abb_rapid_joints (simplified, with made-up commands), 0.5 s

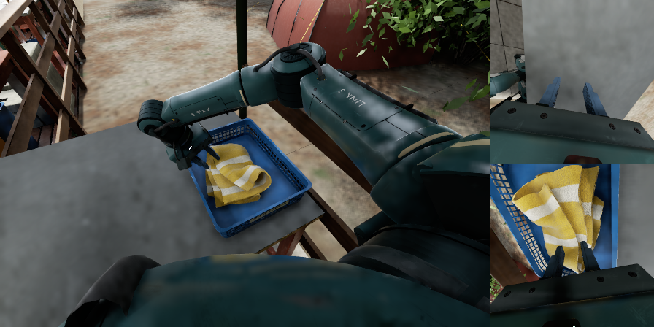R joints 90 12 -110 76 -98 97 -117, 505 -135 867, 0 -48 -88, -2 88 -48, 32. L joints 89 88 -76 119 -88 93 -59, 375 398 1014, 18 -1 -98, 98 0 18, 44. Torso joints 376. Base. Head -28 48. Camera 99 -37 1302, 59 -31 -74, -47 -88 0
T_ROB_R: MoveAbsJ [90.4,12.5,-110.2,76.2,-97.5,96.6,-116.8], v10, fine, tool0;
T_ROB_R: g_MoveTo 31.8;
T_ROB_L: MoveAbsJ [89.0,88.3,-75.5,119.5,-88.2,92.6,-58.9], v10, fine, tool0;
T_ROB_L: g_MoveTo 44.2;
Set_torso [376.1];
Set_base [0.0,0.0,0.0];
Set_head [-27.9,48.0];

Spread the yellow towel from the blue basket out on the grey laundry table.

T_ROB_R: MoveAbsJ [93.2,18.8,-104.8,82.8,-93.9,94.2,-117.4], v80, fine, tool0;
Set_base [0.2,-0.1,0.0];
Set_head [-27.8,48.0];
